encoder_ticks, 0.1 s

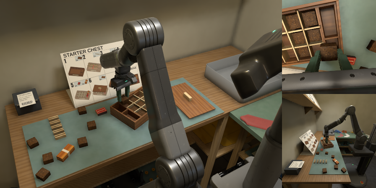R joints -1 42 79 0 60 -14, 595 -54 969, -1 0 -100, -26 97 0, 39. Torso joints 485. Base. Camera -312 363 1741, 69 -40 -60, -48 -88 2
2036,2523,2944,2049,2728,1891,39,485,0,0,2048

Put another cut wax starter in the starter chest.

2100,2542,2917,2049,2731,1804,29,485,0,0,2048
